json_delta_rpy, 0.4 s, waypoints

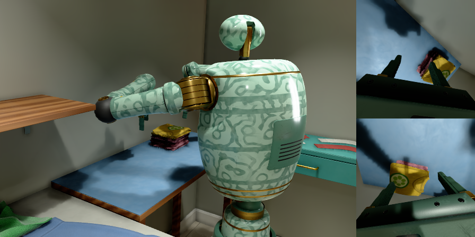R 502 -85 189, 9 4 -100, -74 68 -3, 108. L 524 143 163, 30 -18 -94, 64 -69 34, 70. Base. Camera -727 926 566, 76 -60 -25, -61 -79 4

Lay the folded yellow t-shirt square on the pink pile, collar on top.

{"right": {"position": {"x": -16.5, "y": -16.9, "z": 5.6}, "rotation": {"roll": 1.6, "pitch": -0.9, "yaw": -14.4}}, "left": {"position": {"x": 0.1, "y": 0.3, "z": -0.1}}, "base": {"forward": 0.2, "left": 0.0, "turn_left": 0.0}}
